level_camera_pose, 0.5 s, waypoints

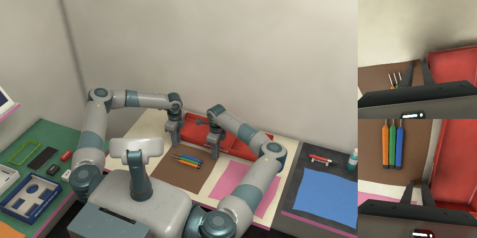R 123 1315 1272, 0 100 0, 44 0 90, 25. L -69 1315 1367, 0 100 0, 44 0 90, 26. Base. Camera 1329, -3 65 76, 100 4 0
R531829568500600500544500590025 L483829592500600500544500590026 B500500500

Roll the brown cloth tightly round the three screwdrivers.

R531830568501600500544500590015 L483830592500600500544500590016
